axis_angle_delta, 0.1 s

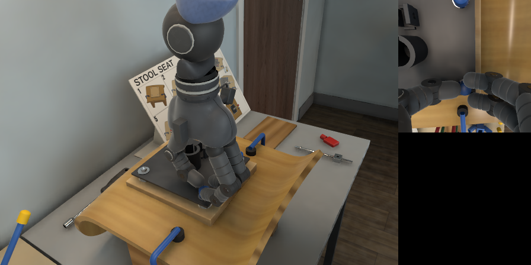R 490 -520 239, 0 0 -100, -54 84 0, 5, tips 0 -17 159, 15 8 158, -15 15 160. Base. Camera 601 -107 625, -21 -81 -54, -95 29 -7

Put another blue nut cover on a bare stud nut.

position: 0.0 -0.1 -0.1; gripper: 0.0; thumb: 0.0 0.2 -0.1; index: 0.0 0.0 0.0; middle: 0.0 -0.5 -0.3
base: 0.0 0.0 0.0
